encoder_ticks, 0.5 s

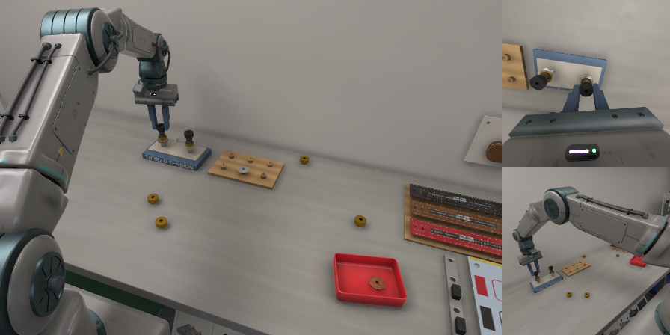R joints -21 62 -6 53 5 66 3, 711 216 918, 0 -1 -100, -23 97 -1, 25. Torso joints 559. Base. Camera -73 -326 1435, 77 26 -58, 33 -94 3
1809,2756,1979,2648,2110,2794,2079,25,559,0,0,2048

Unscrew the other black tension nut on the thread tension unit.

1869,2759,2118,2644,1978,2801,1456,18,559,0,0,2048
